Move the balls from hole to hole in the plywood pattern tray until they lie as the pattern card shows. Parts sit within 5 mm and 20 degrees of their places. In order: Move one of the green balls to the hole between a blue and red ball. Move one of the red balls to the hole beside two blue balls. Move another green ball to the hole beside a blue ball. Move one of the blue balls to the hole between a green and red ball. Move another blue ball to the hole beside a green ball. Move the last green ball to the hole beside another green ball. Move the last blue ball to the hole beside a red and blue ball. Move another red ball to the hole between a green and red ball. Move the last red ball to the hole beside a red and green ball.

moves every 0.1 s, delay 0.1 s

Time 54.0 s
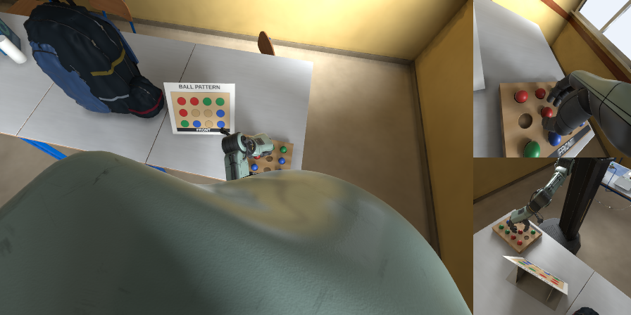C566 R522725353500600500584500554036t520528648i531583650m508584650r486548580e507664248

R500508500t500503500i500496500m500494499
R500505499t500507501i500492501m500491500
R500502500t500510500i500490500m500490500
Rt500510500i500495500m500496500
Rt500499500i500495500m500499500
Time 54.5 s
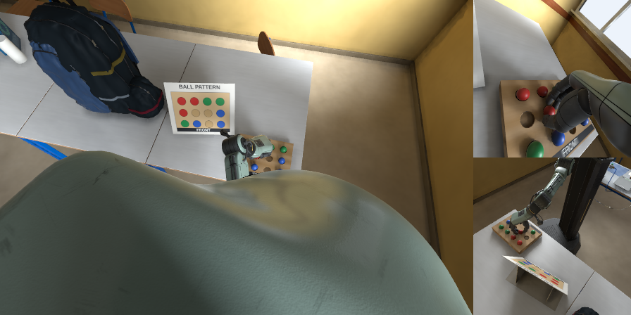C566 R522728354500600500584500554022t520534649i531574650m508576650r486548580e507664248

Rt500504498i500498499m500497498r500500499
Rt501508497i499495498m500494497r500500497
Rt501513497i499495498m499493497r500500496
R500501499
R500500499r500500496
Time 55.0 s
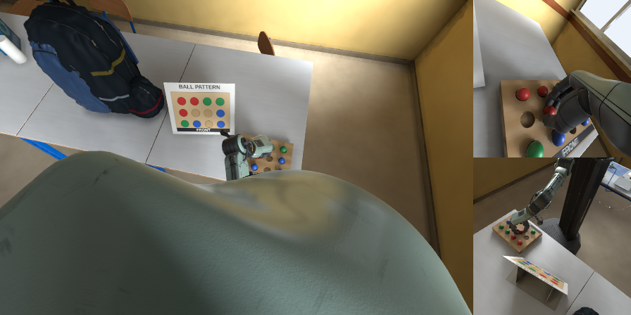C566 R522728353500600500584500554020t520535648i531573650m508575649r486548576e507664248

R500496500i499495499m500493498
R500491500t500509498i499496499m500494498r500500497
R500486500t500507498i500497499m500495498r500501497
R500486500r500501497
R500490500t500508498r500501497
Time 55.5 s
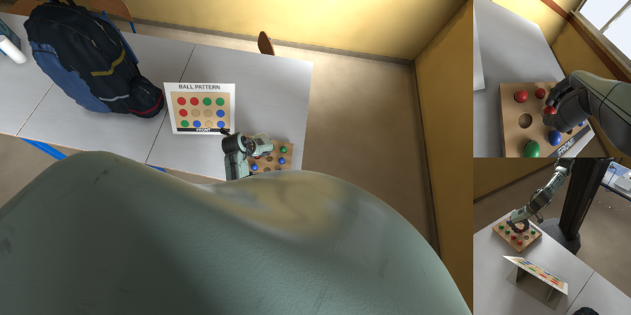C566 R522723353500600500584500554020t520534648i531572650m508575650r486549571e507664248

Rr500501497
hold
hold
R495494502r500502499
R488490503
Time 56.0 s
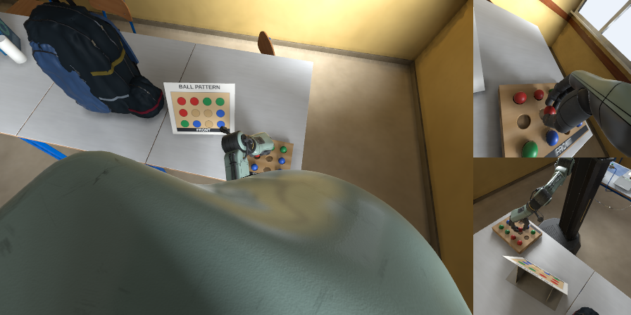C566 R521721353500600500584500554020t520534648i531572650m508575650r486550568e506664248

R476493506
R468500508
R474507507
R485512504t500510498i499497499m500494498
R494513501t500512497i499496499
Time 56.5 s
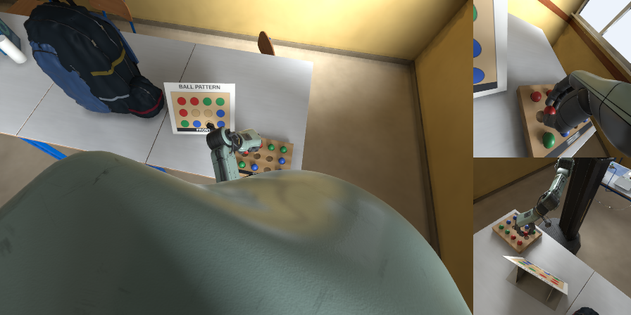C566 R509722356501600500584499553020t520535648i531572650m508575650r486552568e505663252

R499512500
R500511500t500510498
R500509500t500506499i499498500m500496499
R500506500t500502500i500499500m500498500
R500503500t500500499i500501500m500501500
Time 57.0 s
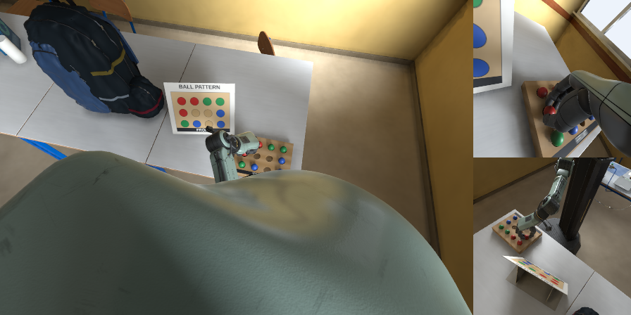C566 R508727356501600500584500554020t520534649i531573650m508576650r486552568e504663253

Rt500499500
R500501499i500501500
Rt500499500i500501500m500501500
Rt500497500i500504500m500503500
Rt500493500i500510500m500508500r500498503
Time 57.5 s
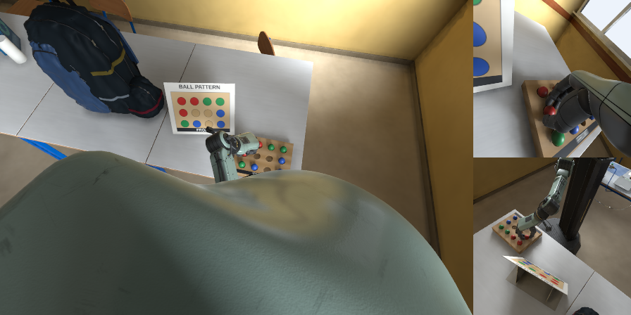C566 R508728356500600500584500554024t520533648i531575650m508578650r486552568e504663253

Rt500492500r500499506
R501500500t500493500m500504500r500499506
R500496500t500495500r500499507
R500490500t500498500r500499506
R500485500t500502500r500498505
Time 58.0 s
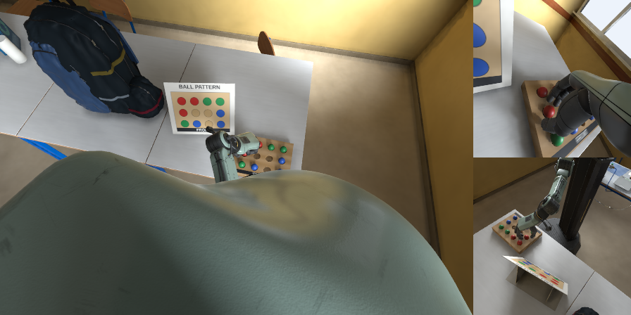C566 R508726356500600500584500554040t519524648i531584650m508584650r487550577e504663253

R500483500t500501500i500503500m500503500r500499503
R501486499t500498500i500506500m500506500
R503489498t500493500i500509500m500509500
R507486494t500490500i500511500m500510500
R511479489t500489500i500511500m500511500
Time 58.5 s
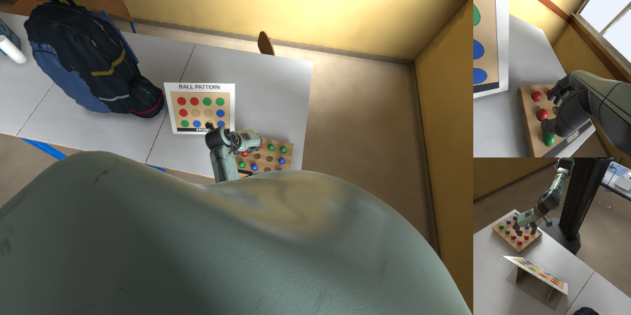C566 R510718355500600500584500554053t519520648i531593650m508593650r487549579e505663251

R516473484t500488500i500511500m500511500
R519469481t500488500i500511500m500511500
R521469479t500488500i500511500m500511500
R522472478t500489500i500511500m500512500
R521478479t500489500i500511500m500512500
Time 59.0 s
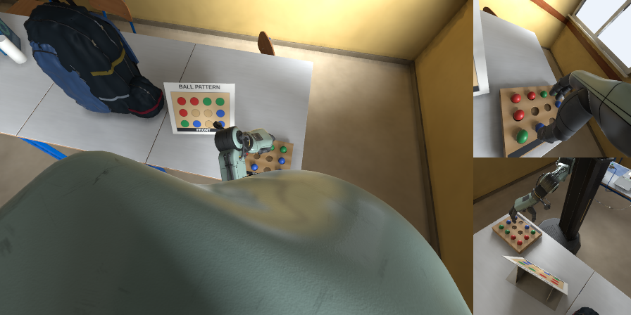C566 R520702345500600500584500554089t519502649i531610650m508610650r487549579e507664241

R519484482t500489500m500511500
R513491488t500489499i500510499m500511499
R507496493i500508499
Rm500505500
R501500500
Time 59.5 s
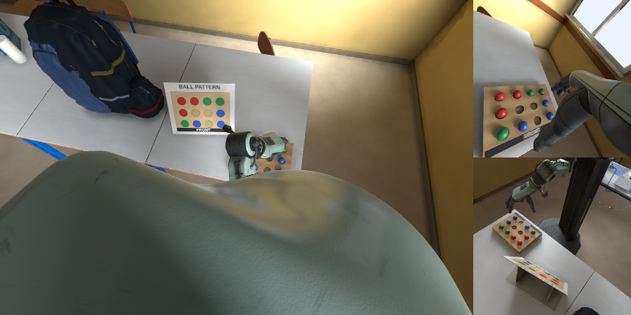C566 R526697339500600500584500554115t519488648i531625649m508625650r487549579e507664236

R500500500
hold
hold
hold
hold
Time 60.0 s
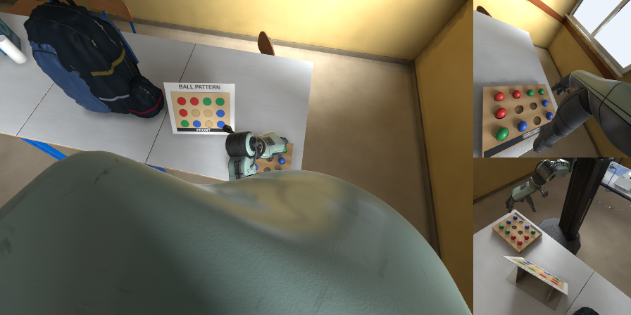C566 R526697339500600500584500554115t519487648i531625649m508626650r487549579e507664236

hold
hold
hold
hold
hold
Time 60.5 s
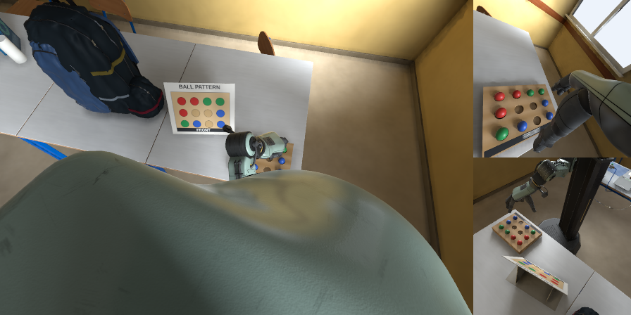C566 R526697338500600500584500554115t519487648i531625649m508626650r487549579e508664236

done
